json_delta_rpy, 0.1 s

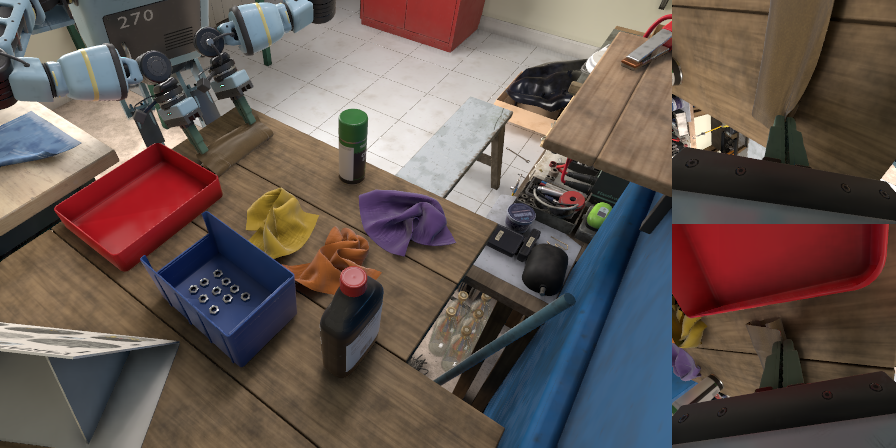R 479 -78 39, 46 14 -88, -84 -26 -48, 2. L 442 77 38, 46 14 -88, -84 -25 -48, 2. Base. Camera 1390 -309 750, -54 38 -75, 58 81 -1

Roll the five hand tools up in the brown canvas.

{"right": {"position": {"x": -1.3, "y": -0.8, "z": -0.4}, "grip": 0.04}, "left": {"position": {"x": -1.8, "y": -0.1, "z": 0.1}, "grip": 0.05}}
